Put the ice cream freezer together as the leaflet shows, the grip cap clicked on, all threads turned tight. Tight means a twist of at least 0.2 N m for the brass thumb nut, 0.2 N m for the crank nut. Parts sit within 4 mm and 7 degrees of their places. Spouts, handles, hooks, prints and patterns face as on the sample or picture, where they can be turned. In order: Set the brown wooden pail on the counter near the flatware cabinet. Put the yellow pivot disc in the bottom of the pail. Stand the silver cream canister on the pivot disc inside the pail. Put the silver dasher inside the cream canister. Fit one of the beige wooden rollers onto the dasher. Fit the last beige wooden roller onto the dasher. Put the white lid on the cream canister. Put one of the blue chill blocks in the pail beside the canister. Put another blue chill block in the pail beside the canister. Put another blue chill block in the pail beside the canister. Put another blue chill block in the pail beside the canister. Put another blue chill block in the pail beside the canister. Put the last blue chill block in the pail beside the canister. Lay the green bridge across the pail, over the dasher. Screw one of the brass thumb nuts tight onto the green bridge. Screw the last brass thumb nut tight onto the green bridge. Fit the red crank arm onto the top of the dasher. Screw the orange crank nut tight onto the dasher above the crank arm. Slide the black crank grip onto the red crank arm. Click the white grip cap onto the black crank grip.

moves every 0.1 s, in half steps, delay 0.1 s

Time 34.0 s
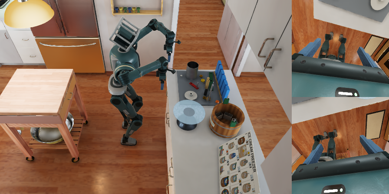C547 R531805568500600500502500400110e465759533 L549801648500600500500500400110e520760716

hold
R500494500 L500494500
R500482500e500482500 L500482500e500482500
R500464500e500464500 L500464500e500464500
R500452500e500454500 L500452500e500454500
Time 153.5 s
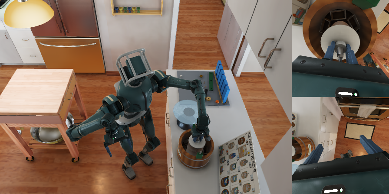C547 R466786409527591468408515464110e394784439 L588832455500600499402500483031e590776531

L500518500
L500518500
hold
hold
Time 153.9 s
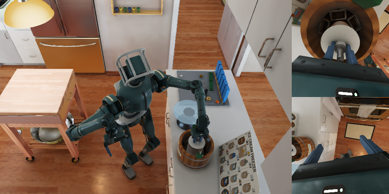C547 R465786410527591468408515464110e394784439 L588834455500600499402500482031e590778531

hold
L503518499502500501490
L503522499
L503526499
L503530499
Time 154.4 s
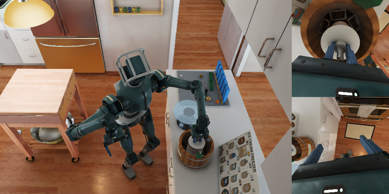C547 R465786410527591468408515464110e394784439 L588834455500600499402499482031e590778530

hold
hold
L503524499
L502518501
L500512500
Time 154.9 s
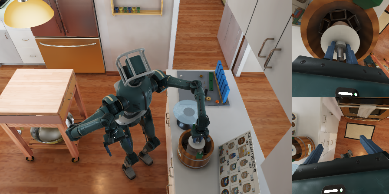C547 R465786410527591467408515464110e394784439 L588834455500600499402500482031e590778530

L500508500
L500506500
hold
hold
L499506502500500500515
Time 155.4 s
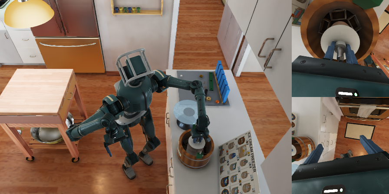C547 R465786410527591468408515464110e394784439 L588834455500600499402500482031e590778531

hold
L502506501
hold
hold
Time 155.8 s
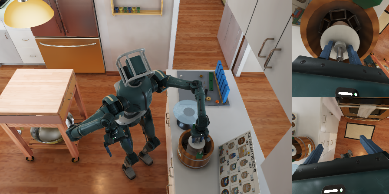C547 R465786410527591468408515464110e394784439 L588834455500600499402500482046e590778531

hold
L501490503
L500472509
L498444529500494500500e505466528
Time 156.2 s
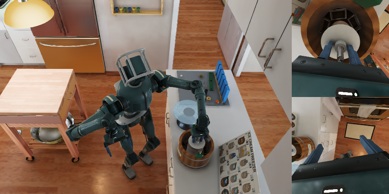C547 R466787409527591468408515464110e394784439 L588833455500600499402499482046e590778531

L496430553500488500500e512456550
L501432578500484500500e522458573
L507450592502480501500
L516464600502476501500
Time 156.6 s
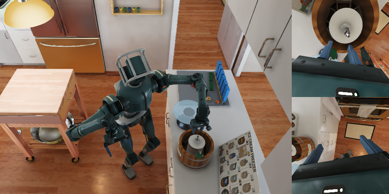C547 R465786409527591468408515464110e394784439 L588819468500600499404500473046e593770541

L525474600500474500500
L534480601500474500500
L544488599502472501515e515504597
L554494598502472501500e511510593
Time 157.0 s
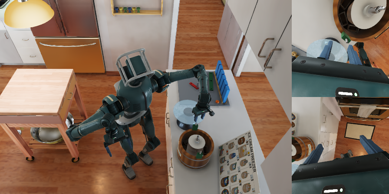C547 R465786409527591468408515464110e394784439 L594814490500600498410500456046e599769562

L561498593502472501500e507518588
L566502588502472501500e504526580
L569504586500472500500e501528573
L571508582500472500500e498530567
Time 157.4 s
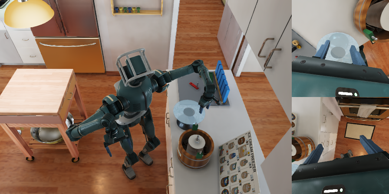C547 R465786409527591468408515464110e394784439 L607813509500600499422499438061e601772581

L573510579502472501500e496530557
L576510578503472499500e494528549
L578512579501472498500e493526546
L577512576500472500500
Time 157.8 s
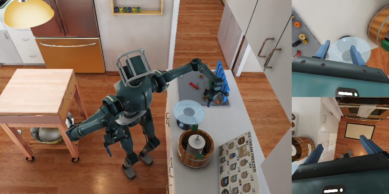C547 R465787409527591468408515464110e394784439 L623816526500600499437499423061e600779595

L575512575500474500500
L574514577503474499500
L574512577501472498500
L575512580501472498500
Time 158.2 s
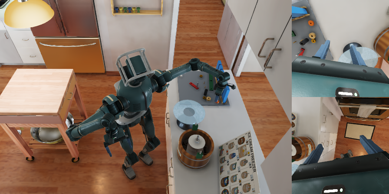C547 R465787409527591468408515464110e394784439 L640818543500600499453499411061e598784602

L574514581501472498500
L571514582500472500500e496502507
L569514583500472500500e499498502
L567514582501474498500e503498495
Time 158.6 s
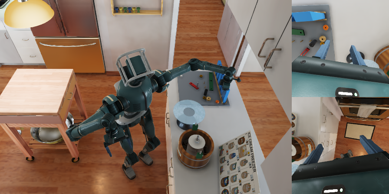C547 R465787409527591468408515464110e394784439 L655821560499600498473498404061e598786605

L564520583501474498500e505498487
L562522584501474498500e508496481
L556520576501476498500
L540520556501482498500
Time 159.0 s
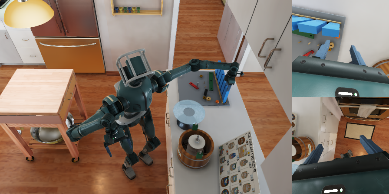C547 R466786409527591468408515464110e394785439 L669825578500600498493498400061e599786602

L525520534501488498500
L513510514
hold
L501500498
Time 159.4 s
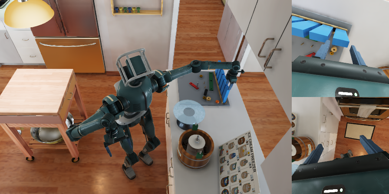C547 R466787409527591468408515464110e394784439 L674829585500600499500499400061e600786598

hold
L500502500
L498510499
L499522497
L501534498
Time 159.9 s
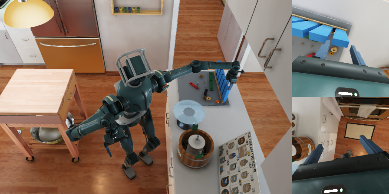C547 R465787409527591468408515464110e394784439 L674829585501600499500499400061e600786599

L501542498
L500536500
L500524500
L500510500
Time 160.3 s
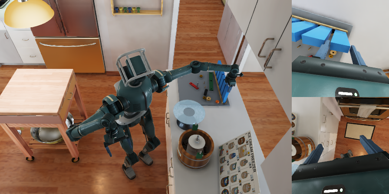C547 R466787409527591468408515464110e394784439 L674837584501600499500499400061e600789600

hold
L500500500
L500500500500500500486
hold
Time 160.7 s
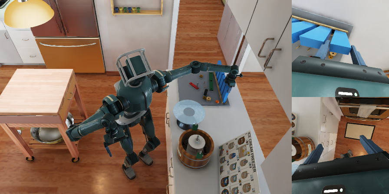C547 R465787409527591468408515464110e394784439 L674839584501600499500499400061e600790601

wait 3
L500500500500500500493
hold
hold
L500484500
L499464497500502500500
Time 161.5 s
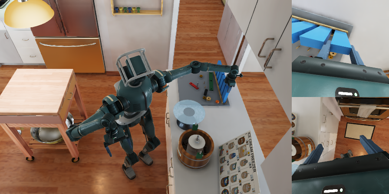C547 R465787409527591468408515464110e394784439 L674839584501600499500499400054e600790601

L493434487500508500500
L487410477500516500500
L481402464500526500500
L473402453500534500500e495458488
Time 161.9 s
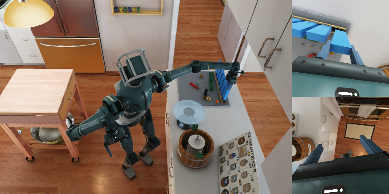C547 R466786409527591468408515464110e394784439 L672826582500600499494499400054e600786599

L469408449500538500500
L466410445500540500500
L466416445502540501500
L469422449500538500500
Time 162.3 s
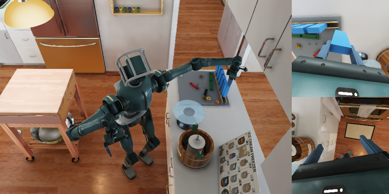C547 R466786409527591468408515464110e394784439 L666806572500600499467499406054e599778596

L476442460500530500500
L485466474500518500500
L493484487500508500500
hold
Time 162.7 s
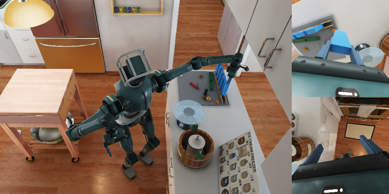C547 R465787409527591468408515464110e394784439 L661794563500600500447500415054e599772591

hold
hold
B500499497
B498498489
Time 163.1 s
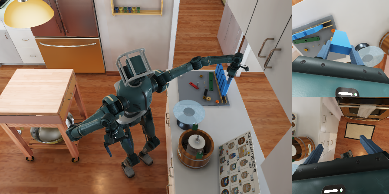C547 R465786409527591468408515464110e394784439 L660793563500600499446500416054e599772590

L498498499 B496497476
B495497463
B493496452
B492494443
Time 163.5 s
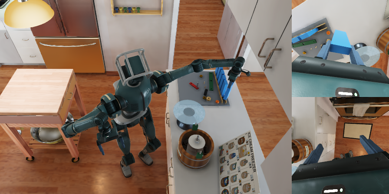C547 R452786411524591465405515472110e385784445 L659793548500600499439500420054e600772583

B491493435
B490493429
B489492425
B488492423
